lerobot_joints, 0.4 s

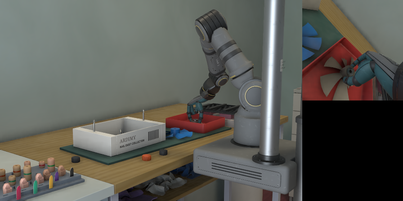R joints 154 -32 110 128 94 45 -104, 414 -188 38, 0 0 -100, 100 -8 0, 20, tips 12 15 104, 12 58 105, 6 37 53. Torso joints 457. Base. Camera -517 1225 385, 63 -76 -15, -77 -63 -1
{"j1.pos": 154.0, "j2.pos": -31.7, "j3.pos": 110.1, "j4.pos": 128.3, "j5.pos": 93.7, "j6.pos": 44.6, "j7.pos": -103.9, "grip.pos": 25, "thumb_x.pos": 12.4, "thumb_y.pos": 14.6, "thumb_z.pos": 104.2, "index_x.pos": 12.4, "index_y.pos": 58.1, "index_z.pos": 105.3, "middle_x.pos": 5.7, "middle_y.pos": 37.3, "middle_z.pos": 52.8, "t1.pos": 457.4, "forward.pos": 0.0, "left.pos": 0.0, "turn_left.pos": 0.0}

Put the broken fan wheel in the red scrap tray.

{"j1.pos": 152.9, "j2.pos": -31.0, "j3.pos": 108.9, "j4.pos": 128.1, "j5.pos": 92.0, "j6.pos": 44.5, "j7.pos": -102.7, "grip.pos": 35, "thumb_x.pos": 12.7, "thumb_y.pos": 8.5, "thumb_z.pos": 104.3, "index_x.pos": 12.3, "index_y.pos": 65.9, "index_z.pos": 105.4, "middle_x.pos": 5.7, "middle_y.pos": 37.3, "middle_z.pos": 53.8, "t1.pos": 457.4, "forward.pos": 0.0, "left.pos": 0.0, "turn_left.pos": 0.0}
